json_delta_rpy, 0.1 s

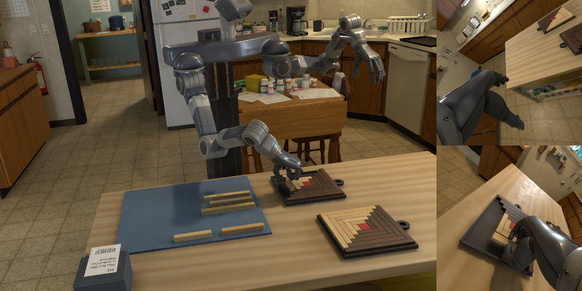R 577 -66 34, -5 2 -100, 32 95 0, 4, tips 18 33 107, 18 59 108, 6 44 66, -10 41 59, -22 40 53. L 393 432 284, 0 0 -100, -100 0 0, 96, tips 15 12 123, 21 -106 124, 4 -106 125, -13 -107 122, -28 -104 102. Base. Camera 1614 -761 696, -85 36 -38, 42 90 -8

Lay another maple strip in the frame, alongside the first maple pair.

{"right": {"position": {"x": 0.2, "y": 0.6, "z": -5.1}, "grip": 0.00}}
